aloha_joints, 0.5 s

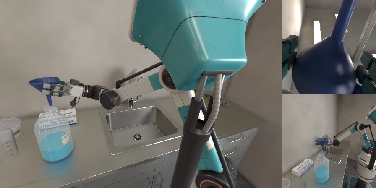R joints -40 32 123 111 68 -90, 455 645 403, -27 90 33, -94 -33 13, 109. Torso joints 79. Camera -226 403 684, 86 -26 -44, -26 -96 7
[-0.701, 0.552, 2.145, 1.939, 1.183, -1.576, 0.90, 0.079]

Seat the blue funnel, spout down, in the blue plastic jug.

[-0.719, 0.588, 2.110, 1.952, 1.182, -1.723, 0.87, 0.079]
